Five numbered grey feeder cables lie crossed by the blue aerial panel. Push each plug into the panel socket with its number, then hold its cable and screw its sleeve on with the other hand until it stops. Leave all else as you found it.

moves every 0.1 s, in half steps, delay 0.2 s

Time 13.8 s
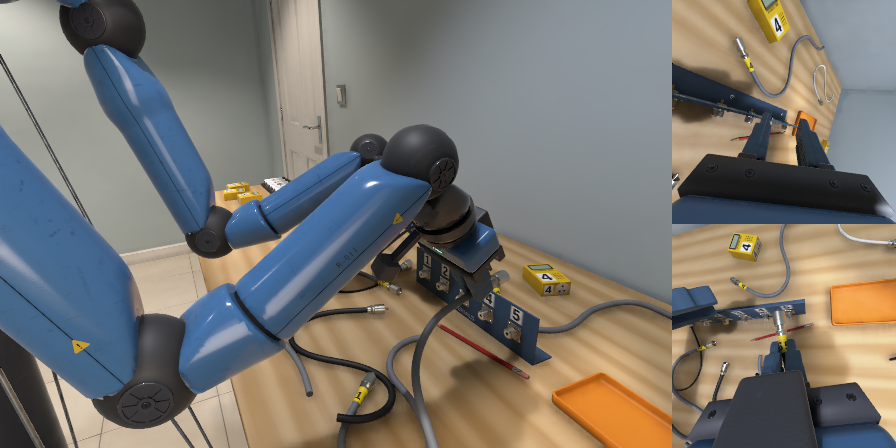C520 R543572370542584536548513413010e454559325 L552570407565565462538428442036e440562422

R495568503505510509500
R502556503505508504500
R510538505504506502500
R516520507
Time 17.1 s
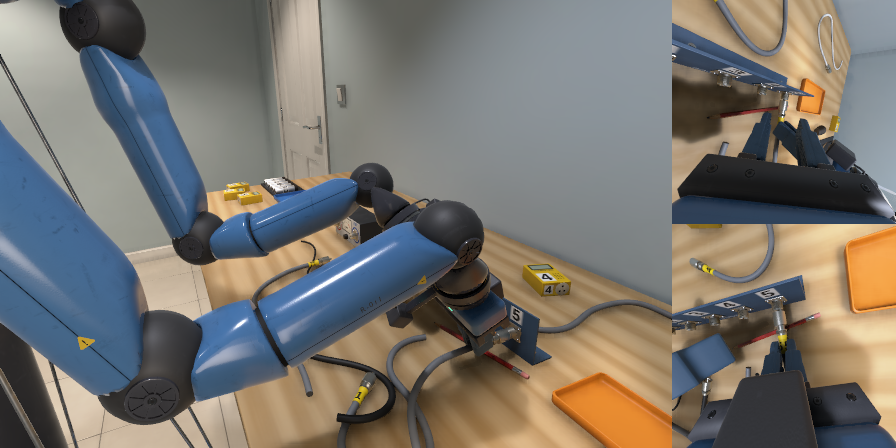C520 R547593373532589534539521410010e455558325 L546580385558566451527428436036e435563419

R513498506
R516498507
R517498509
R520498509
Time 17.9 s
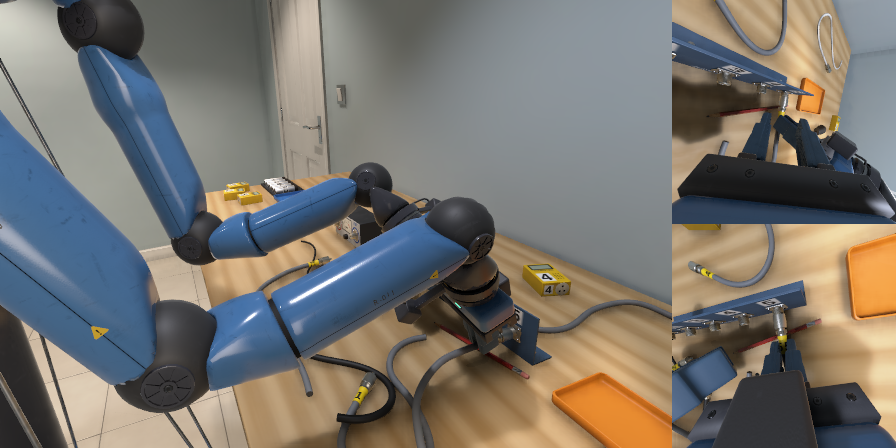C520 R549593374530589533539521410010e458556327 L546580385558566451527428436036e435563419

hold
R508498505502502496512 L516514495499504505489
R503498501 L529528487496510509500
R501498502 L539538479496514512500
R501500502 L539540476495514515500
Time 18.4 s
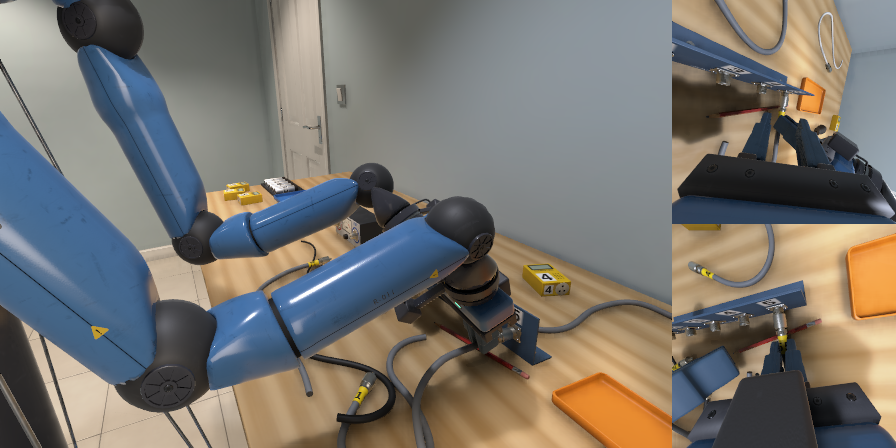C520 R549593374530589533539521410010e458556327 L547581384556566450527429436036e437563419

L530534477495510510500
R497500499503500498500 L520526479495504503500
R497498499515506491500 L514522480495502499500
R498500501531512481500 L513520483496500498500
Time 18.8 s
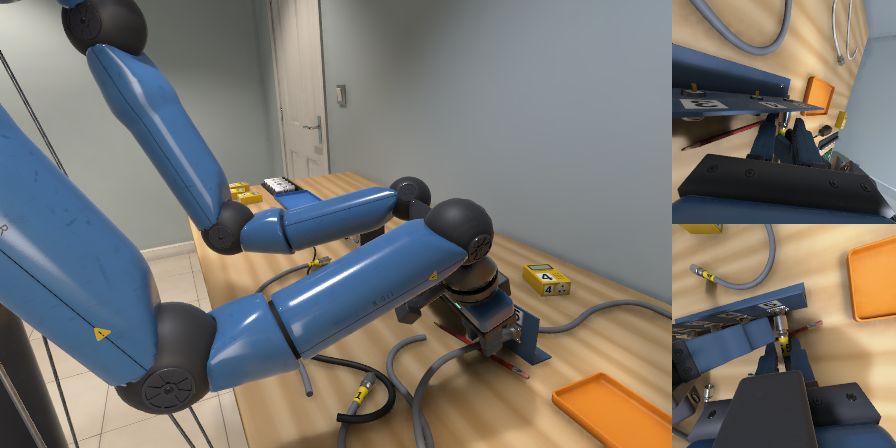C520 R549593374531589534539521410022e458557327 L555590380545569443528428436025e449559418

R497504502542514477500 L508510490
R497502502547516474500 L501502497499500498500
R497498499544516476500
R496498498534514479487
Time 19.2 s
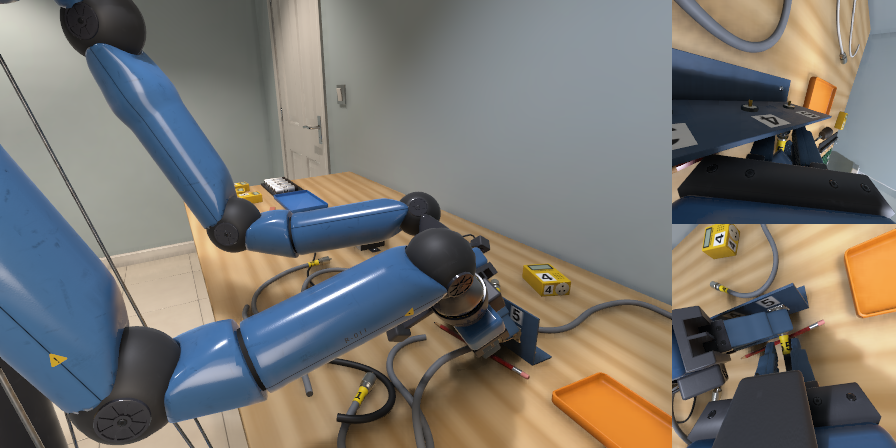C520 R549594374544576548535535413022e448561322 L558594376545567441527426438025e452557417

R497500499521508488500
hold
hold
hold
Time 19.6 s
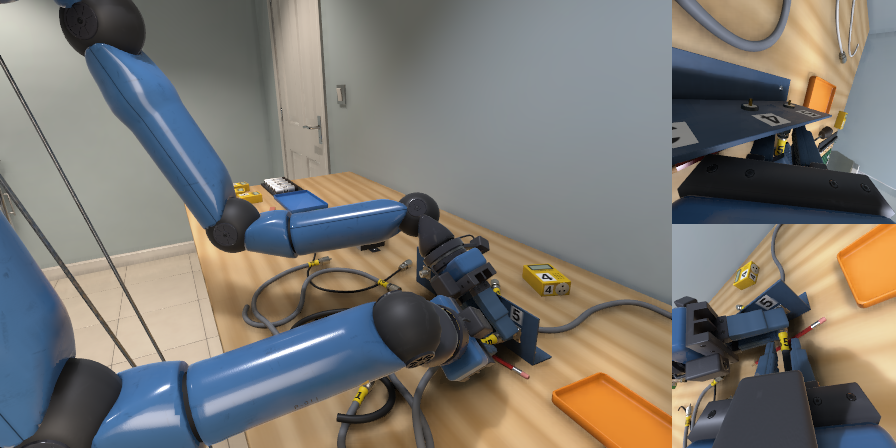C520 R548594374559555560533551421022e437564317 L558594376545566440526426438025e451558417

L500500500
hold
R501498502
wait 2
L499498498
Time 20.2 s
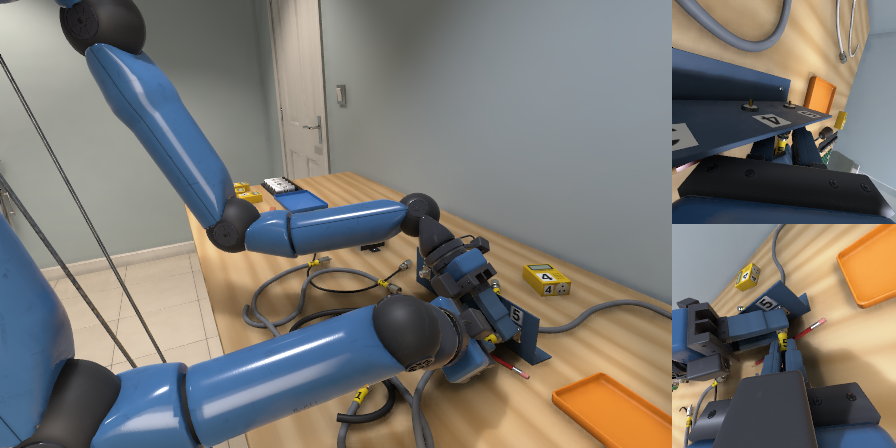C520 R548594374559554560533551421011e437564317 L558594376545566440526426438025e452558417

L496496498500500500488
hold
hold
hold
hold
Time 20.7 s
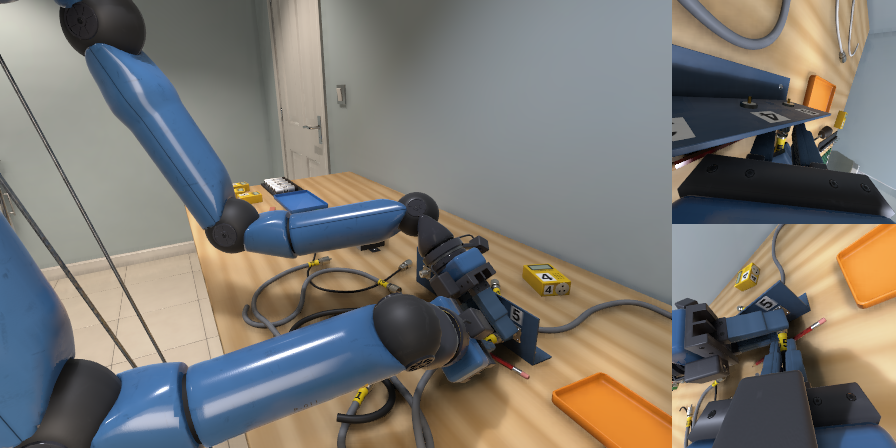C520 R548594374559554560533551421011e437564317 L557594376545566440527426438025e451558417

hold
L501498502504500502500
L504500502522500510500
L508502505541500517500
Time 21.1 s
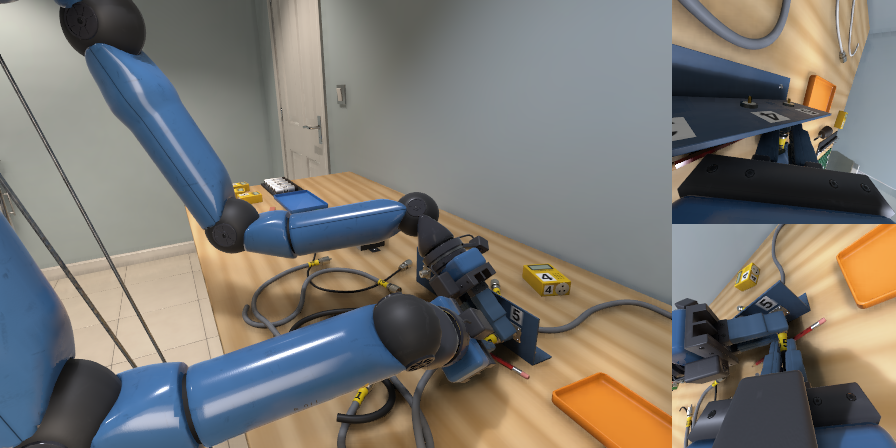C520 R548594374559554560533551421011e437564317 L557594376545567441527426438018e451558417

R501500502 L509502507556500523500
L507502508564500525500
L506502506559500525500
L506500506549500519510
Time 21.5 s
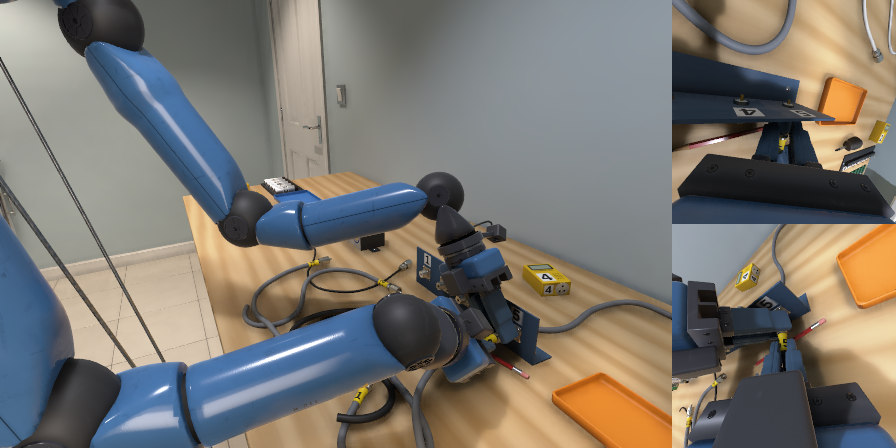C520 R548594374559554560533551421011e437564317 L557594376533589468535457417018e459553412

L506500506530500510506
L506498506
hold
hold
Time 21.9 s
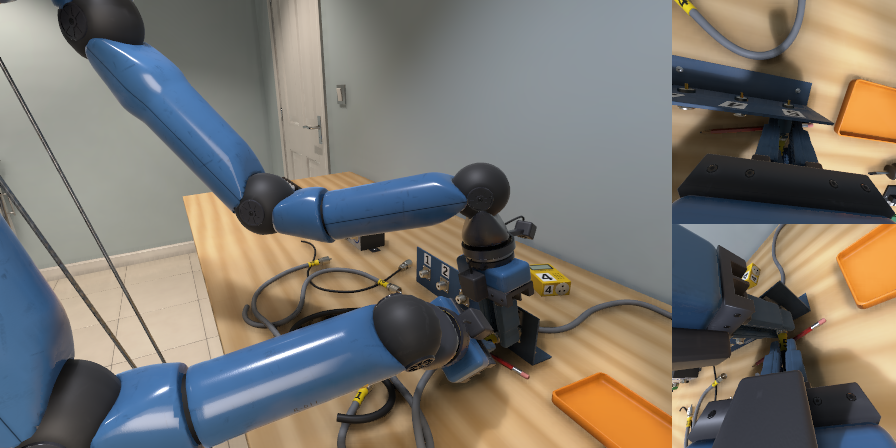C520 R548594374559554560534551421011e437564317 L557594377520598497539489408018e469544403

hold
L498500501
L494496506
L492498510
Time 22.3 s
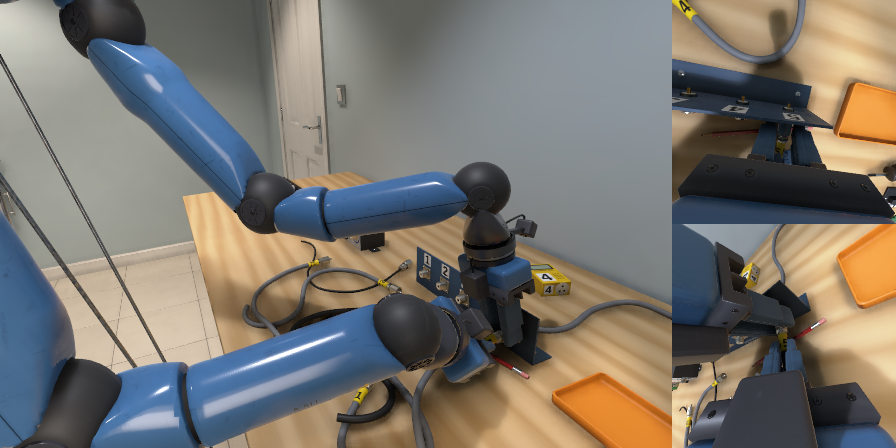C520 R548594374559554560533551421011e437564317 L558594377521598496539488409024e470544403

L494516506
L496534500
L501528490
L504508484
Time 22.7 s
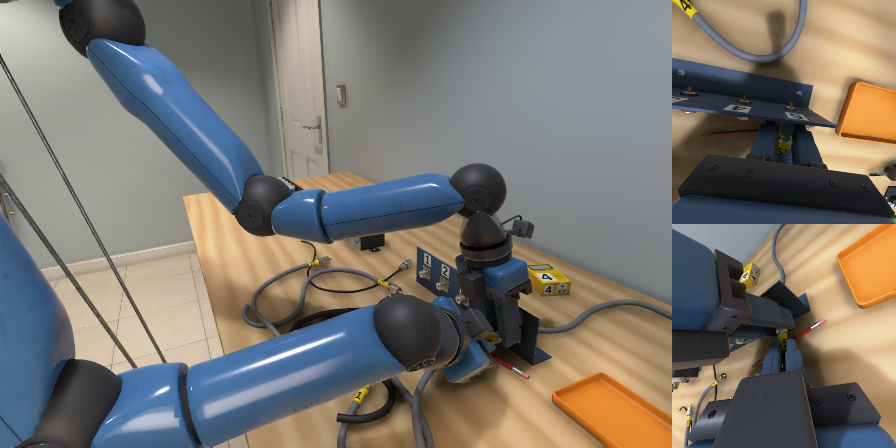C520 R548594374559554560534551421011e437564317 L558596378522597496538487409025e469545403

L504480488
L500464500
L496472512
L491494520
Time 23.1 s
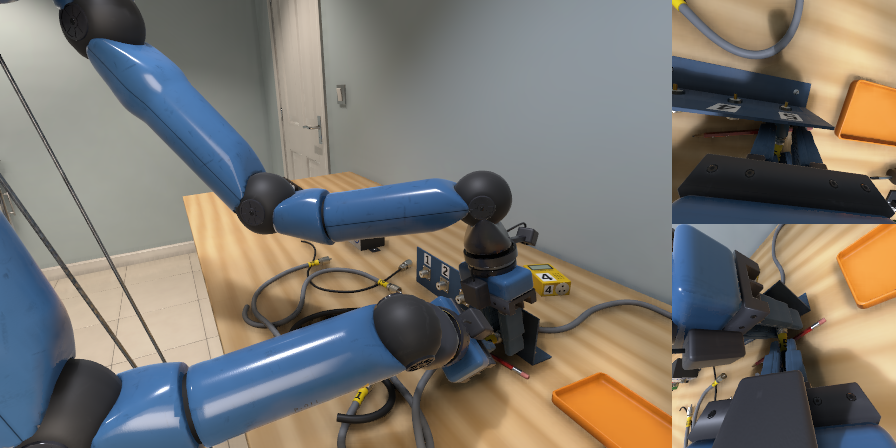C520 R548594374559554560533551421011e437564317 L558596376521598496539488409025e470544402

L492520514
L498536501
L502530492
L506506482
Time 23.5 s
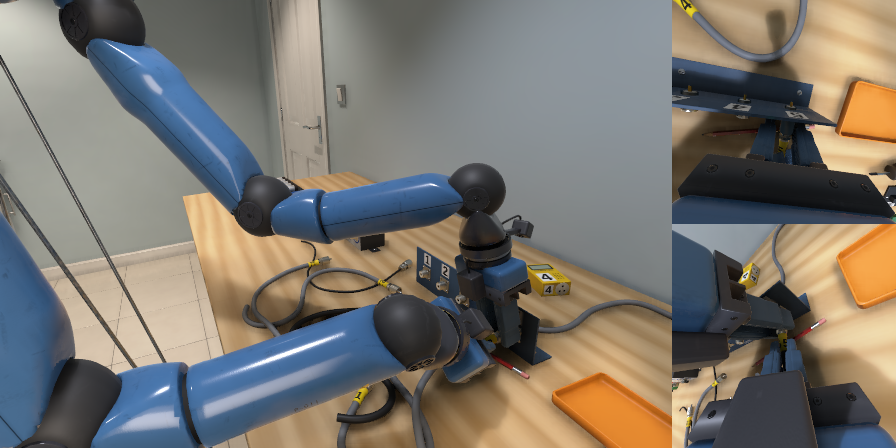C520 R548594374559554560533551421011e437564317 L558596378522597496538487409025e468545403

L504478488
L500464500
L496472512
L491494520
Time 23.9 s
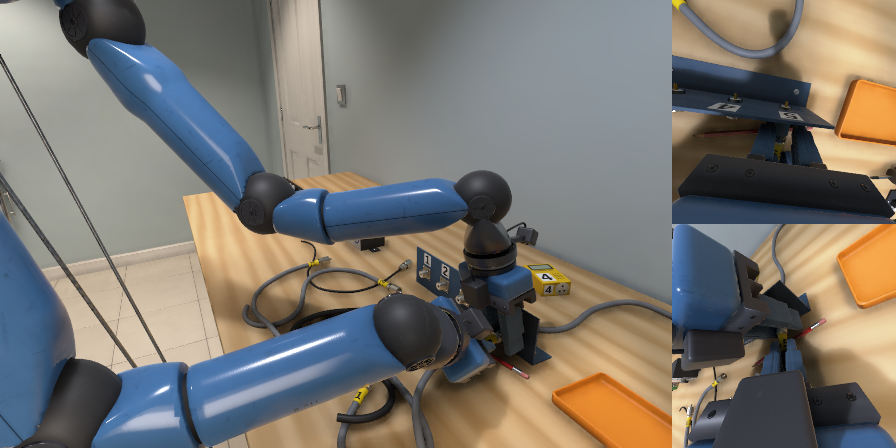C520 R548594374559554560533551421011e437564317 L558596376521598496539488409025e470544402

L494522513
L499536503
L502528492
L507506484
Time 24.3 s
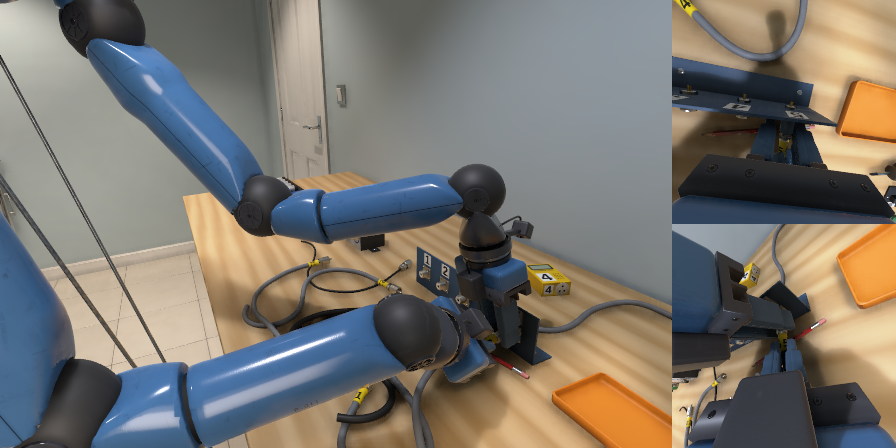C520 R548594374559554560533551421011e437564317 L557596377522598496538487409025e468545403

L504478488
L500464500
L496472512
L491492520
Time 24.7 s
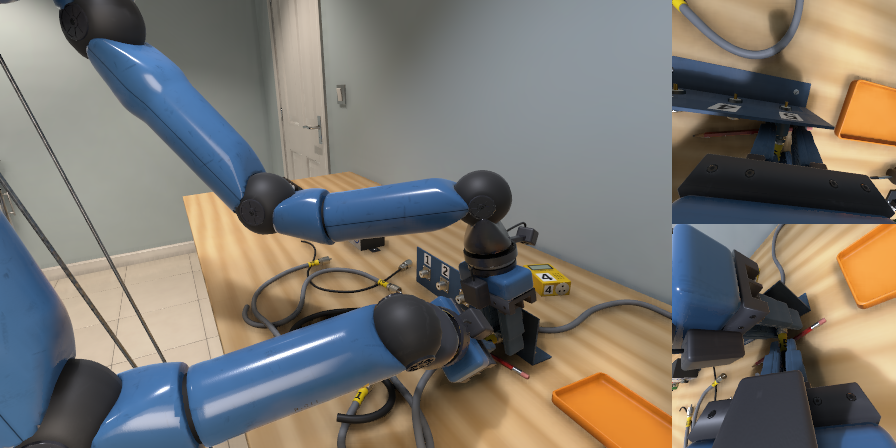C520 R548594374559554560533551421011e437564317 L558596376521598496539488409025e470544402

L494522513
L498538501
L502528492
L507506484
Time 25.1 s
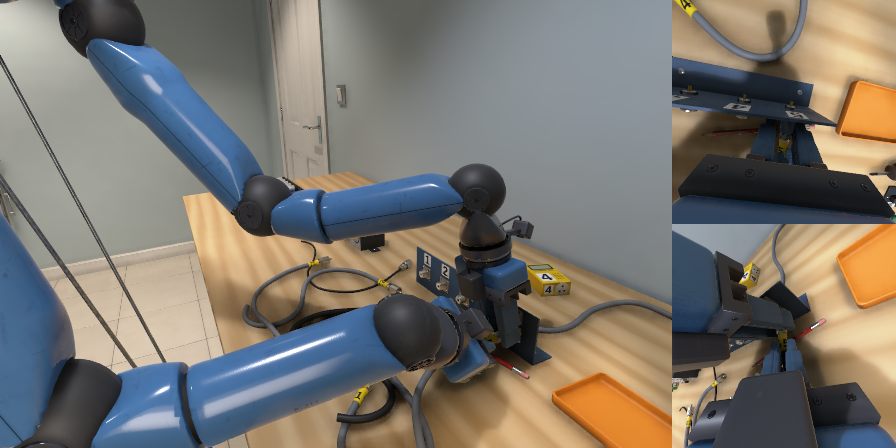C520 R549594374559554560533551421011e437564317 L557596377522598496538487409025e468545403

L504478488
L500464500
L496472512
L491494520
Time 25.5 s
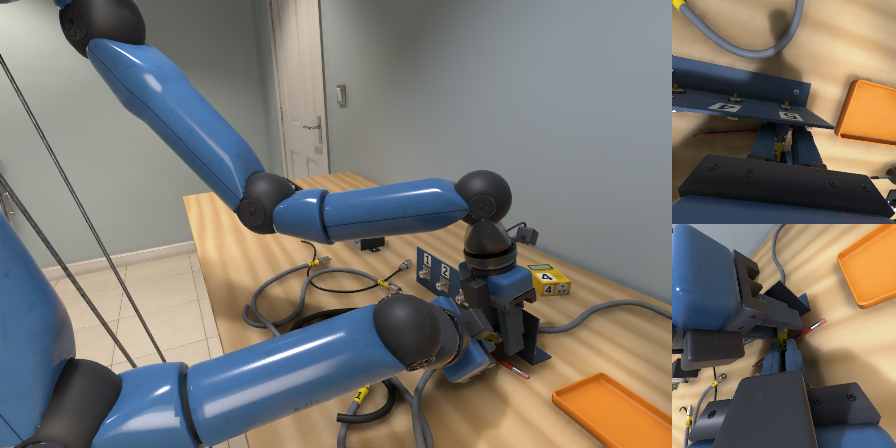C520 R548594374559554560533551421011e437564317 L558595376521598496539488409025e470544402

L494522513
L499536503
L502528492
L506506482
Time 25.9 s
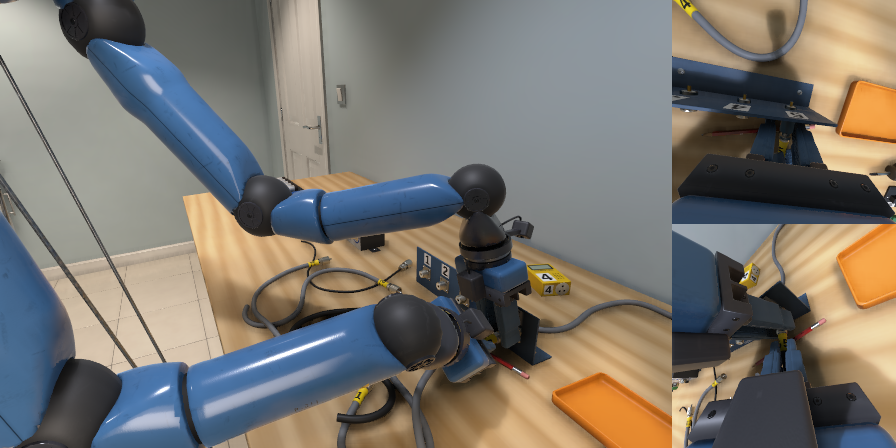C520 R549594374559554560533551421011e437564317 L557596377522598496538487409025e468545403

L504478488
L500464500
L496472512
L491494520
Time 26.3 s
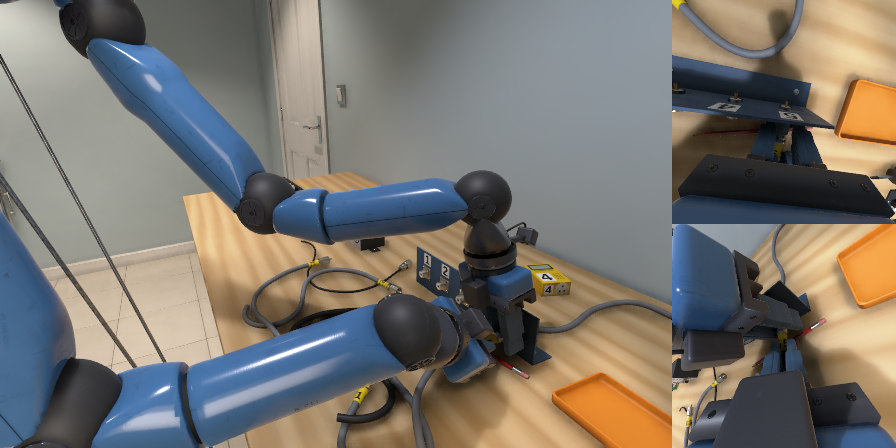C520 R548594374559554560533551421011e437564317 L558596376521598496539488409025e470544402

L494520513
L499536503
L504528491
L507506484
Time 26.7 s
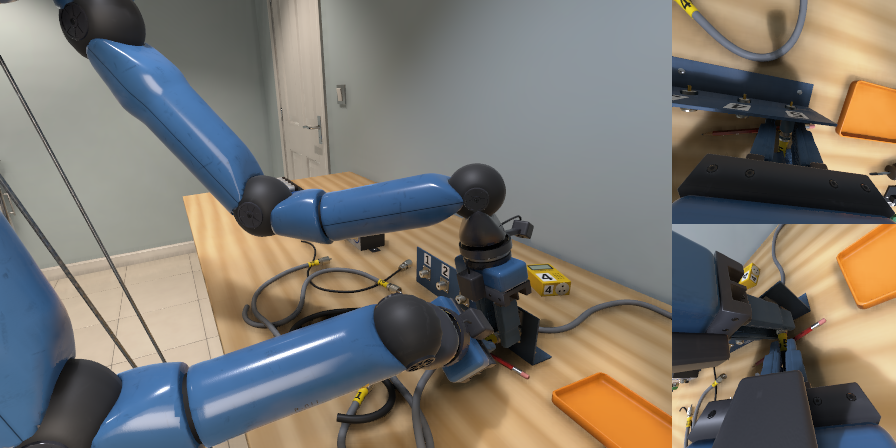C520 R549594374559554560533551421011e437564317 L557596377522598496538487409025e468545403

L504478488
L499464498
L500470500
hold
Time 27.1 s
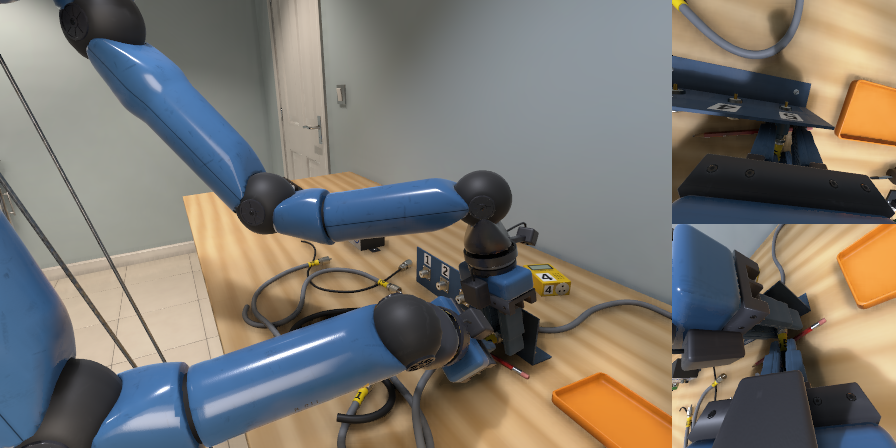C520 R549594374559554560533551421011e437564317 L558596376521598496539488409025e470544402

hold
hold
L499498503
L498498508
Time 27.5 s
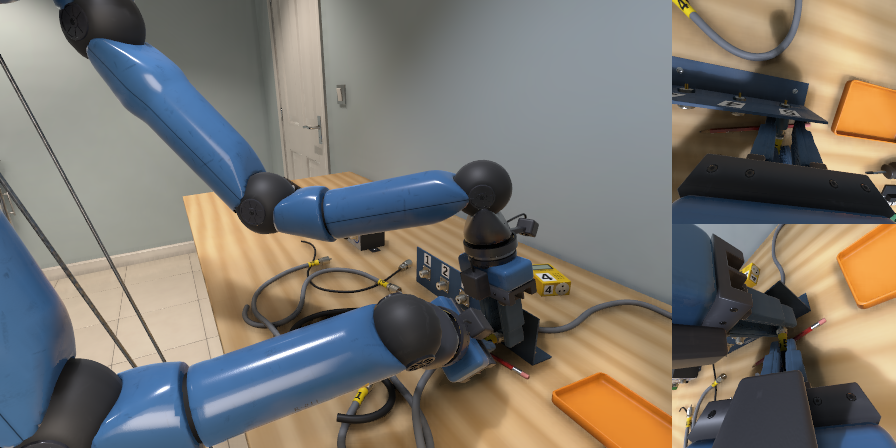C520 R549594374559554560533551421011e437564317 L558593376521598497539489409025e470544402

L497498507
L498500504
hold
hold
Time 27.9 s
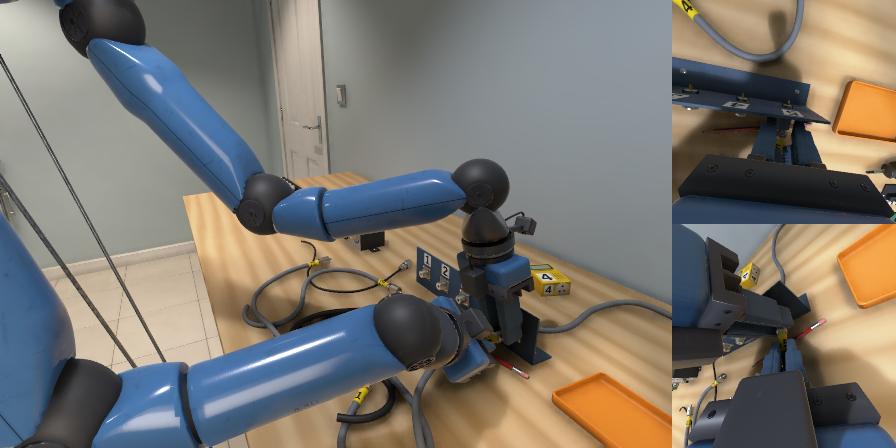C520 R549594374559554560533551421011e437564317 L558593377521598496539488409024e469544403

L496502505
L493506511500498500500
L495522508
L498538501
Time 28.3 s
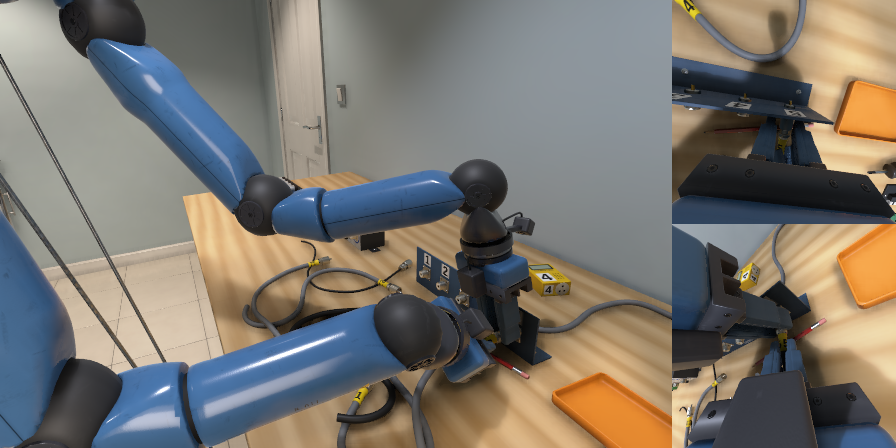C520 R549594374559554560533551421011e437564317 L557593378521598496539488409025e469545403

L502530492
L507506484
L504478488500500500500
L499464498
